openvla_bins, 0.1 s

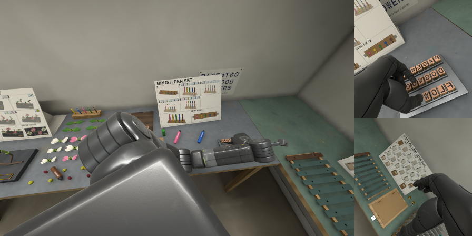R 604 254 28, 0 66 75, 84 -41 36, 96, tips 15 -12 123, 21 106 124, 4 106 125, -13 107 122, -28 104 102. L 335 153 658, 19 62 76, 14 75 -65, 16, tips 15 -25 124, 15 -68 125, 6 -44 70, -10 -40 64, -22 -40 56. Base. Head 57 48. Camera 671, 0 -66 -75

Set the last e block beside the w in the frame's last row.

128 128 128 128 128 128 255 128 128 128 128 128 128 128 128 128 128 128 128 128 128 128 113 114 135 128 127 128 41 128 128 128 128 128 128 128 128 128 128 128 128 128 128 128 128 128 128 128 128
